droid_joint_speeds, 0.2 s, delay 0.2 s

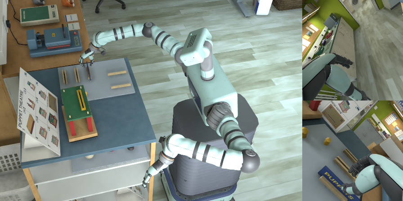R joints 69 87 -62 69 113 -53 12, 614 -530 89, 0 0 -100, 100 0 0, 30, tips 13 18 105, 18 60 106, 4 61 105. L joints 130 113 -109 127 -132 86 -137, 462 401 204, 0 0 -100, -91 -42 0, 81, tips 13 10 103, 18 -89 104, 3 -90 105. Torso joints 168. Base. Camera 721 1164 1525, -20 -66 -72, -96 27 3

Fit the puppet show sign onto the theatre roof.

[-0.01, 0.00, 0.00, 0.01, -0.01, 0.01, 0.01, 0.63, 0.000, 0.000, 0.000, 0.000, 0.000, 0.000, 0.000, 0.000, 0.000, 0.00, 0.00, 0.00, 0.00, 0.00, 0.00, 0.00, 0.00, 0.000, 0.000, 0.000, 0.000, 0.000, 0.000, 0.000, 0.000, 0.000, 0.000, 0.000, 0.000, 0.00]
